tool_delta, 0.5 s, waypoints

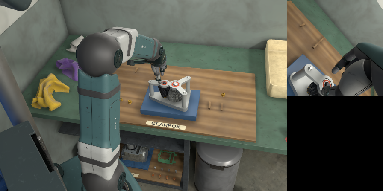R 15 769 958, 9 100 -1, 24 -1 97, 19, tips 15 23 124, 15 70 125, 6 44 71. Base. Camera 930, -5 67 74, 100 7 0

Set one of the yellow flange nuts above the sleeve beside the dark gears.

R557502507499510501489t500504500i500497500m500500503 B500500500
